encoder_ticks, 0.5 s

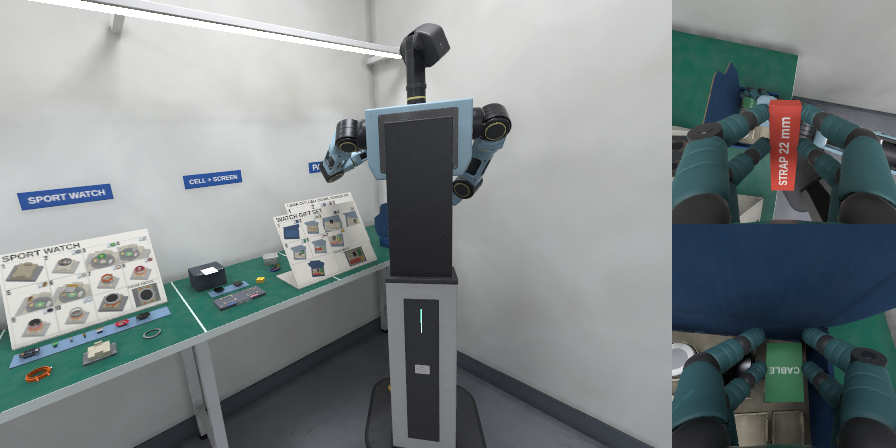R joints 35 -5 -57 40 16 -20 83, 584 76 49, 60 43 -67, 75 -60 29, 33, tips 19 -25 131, 19 24 131, -19 25 131, -19 -25 131. L joints 55 33 -56 120 51 -89 132, 474 34 352, 41 -32 -86, -50 -86 8, 23, tips 18 21 131, 19 -19 130, -19 -19 131, -19 20 130. Torso joints 863. Base. Camera -1067 14 506, 94 24 -23, 23 -97 -8
2443,1991,1395,2507,2227,1823,2994,33,19,-25,131,19,24,131,-19,25,131,-19,-25,131,2670,2422,1414,3418,2634,1039,3545,23,18,21,131,19,-19,130,-19,-19,131,-19,20,130,863,0,0,2048

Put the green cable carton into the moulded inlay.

2443,1991,1394,2507,2227,1823,2994,43,19,-29,131,19,29,131,-19,25,130,-19,-25,129,2670,2422,1414,3418,2634,1038,3545,8,19,15,129,19,-9,127,-19,-7,127,-19,7,126,863,0,0,2048
